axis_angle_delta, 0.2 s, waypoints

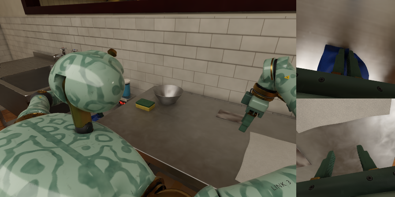R 575 -293 1022, -1 20 -98, -100 -1 1, 50. L 614 556 742, 35 -1 -94, 0 -100 1, 8. Camera -32 -298 1384, 73 51 -45, 57 -82 -1

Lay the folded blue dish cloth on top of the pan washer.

right position: 0.1 0.0 0.0
left position: 0.1 0.0 -0.3; rotation: 0.15 0.99 -0.01 0.5; gripper: 1.9
